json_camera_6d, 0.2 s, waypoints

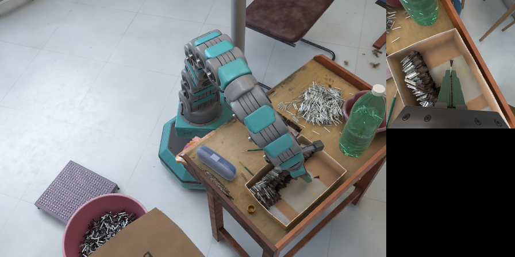R 353 152 1194, 51 44 74, 15 80 -58, 2. Camera 1134, -9 -57 -82
{"arm": {"position": [0.353, 0.152, 1.194], "rotation": [0.847, -0.403, -0.348, 0.146, 0.804, -0.576], "gripper": 0.002}}

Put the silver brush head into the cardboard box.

{"arm": {"position": [0.353, 0.158, 1.201], "rotation": [0.847, -0.403, -0.347, 0.146, 0.804, -0.576], "gripper": 0.000}}
